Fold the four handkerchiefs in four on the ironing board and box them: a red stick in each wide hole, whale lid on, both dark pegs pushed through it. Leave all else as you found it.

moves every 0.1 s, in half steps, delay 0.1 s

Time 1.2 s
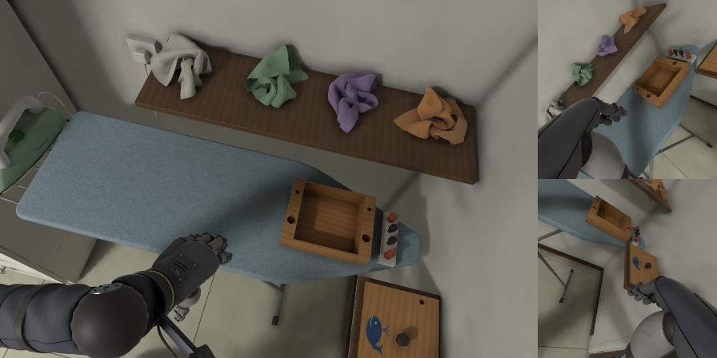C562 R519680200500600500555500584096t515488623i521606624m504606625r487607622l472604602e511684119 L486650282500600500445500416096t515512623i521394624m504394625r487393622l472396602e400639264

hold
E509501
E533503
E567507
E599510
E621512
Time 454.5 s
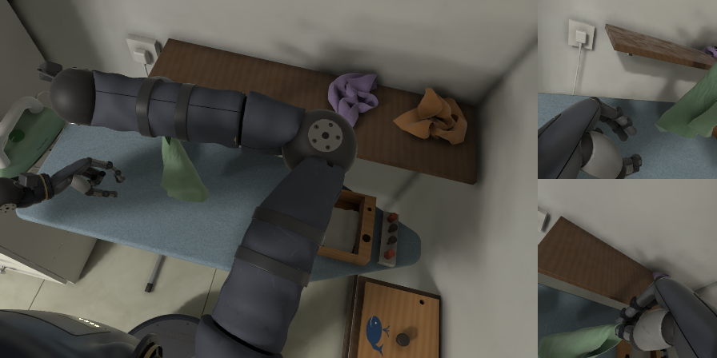C562 R464639354511599502555492583000t516539625i522550626m507549627r490543556l478542551e523594313 L423701350582557493490502401025t515473624i524433625m507433626r490460566l479461560e319667278

R500496511497516499500e477480502 L524494495498476488500
R499496509497514499500e479480501 L522494496498478490500
R501496508499512498500e483482500 L518494496499482492500
R500498506499508498500e487484499 L516496496500486494500
R500498504499506498500e490484497 L512496498500490494500
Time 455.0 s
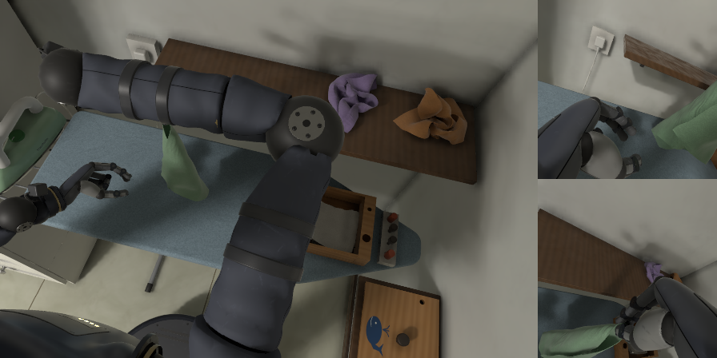C562 R464639357513599499566493575000t516539625i522550626m507549627r490543556l478542551e518589314 L429699349587549508509500400025t515473624i524433625m507433626r490460566l479461560e334682263

R501498502500504500500e495490498
hold
hold
hold
hold
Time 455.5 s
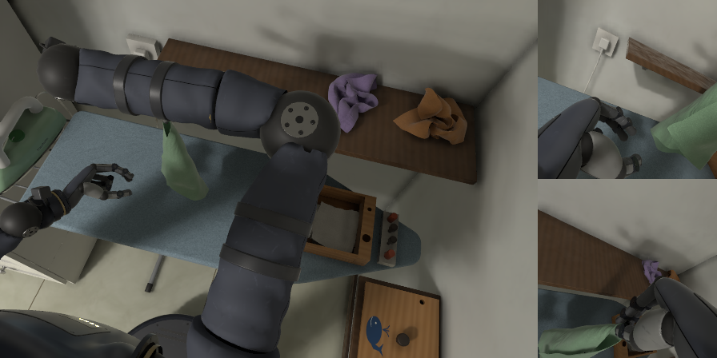C562 R464638357513599498567493574000t516539625i522550626m507549627r490543556l478542551e517587313 L430699349588547511513500401025t515473625i524433625m507433626r490460566l479461560e336684261

hold
hold
hold
hold
hold
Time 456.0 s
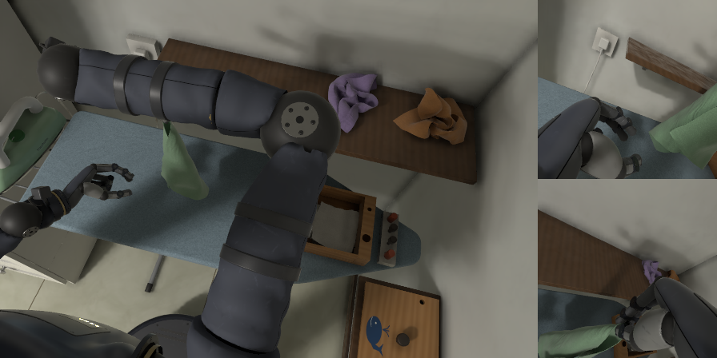C562 R464638357513599499567493574000t516539625i522550626m507549627r490543556l478542551e518587313 L430699349588547511512500401025t515473624i524433625m507433626r490460566l479461560e336684261

hold
hold
hold
hold
hold
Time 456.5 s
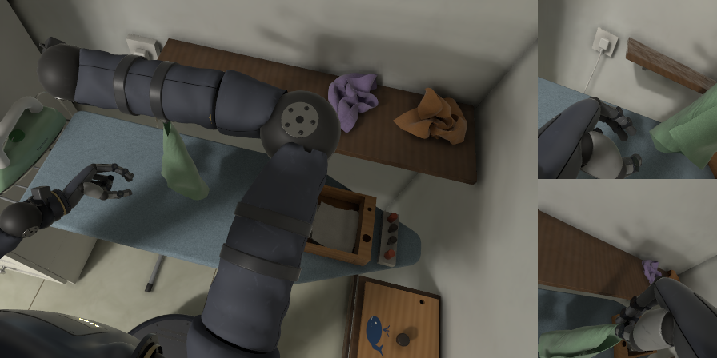C562 R464638357513599499567493574000t516539625i522550626m507549627r490543556l478542551e518587313 L430699349588547511512500401025t515473625i524433625m507433626r490460566l479461560e336684261

hold
hold
hold
hold
L503496501500506500500
L504492505500512500500
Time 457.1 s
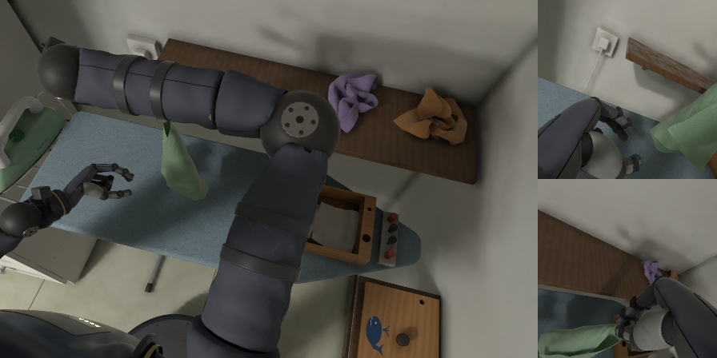C562 R464638357513599499567493574000t516539625i522550626m507549627r490543556l478542551e518587313 L430699349588547510511500401025t515473625i524433625m507433626r490460566l479461560e334683263

L503488509500520500500
L505486513499524498500
L507486514499528498500
R500500500498500501500 L509486514500530500500
L508488516500528500500
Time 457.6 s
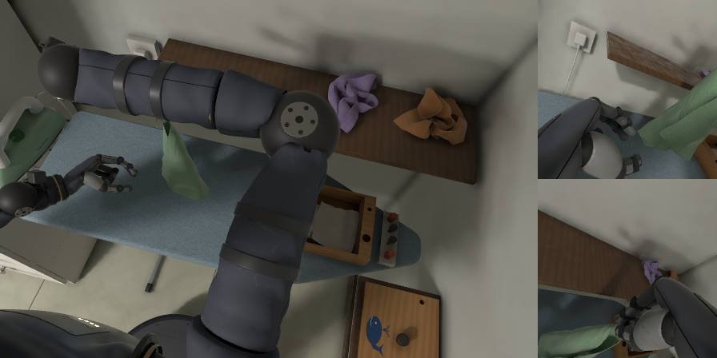C562 R464638357512599498567493574000t516539625i522550626m507549627r490543556l478542551e518587313 L432695351588546489488500401025t515473625i524433625m507433626r490460566l479461560e322668285

L508490516500526500500
L505492513498522501500e488422583
L502494512498518501500
L504496511500514500500e506474534
L506496511500512500500e511504511
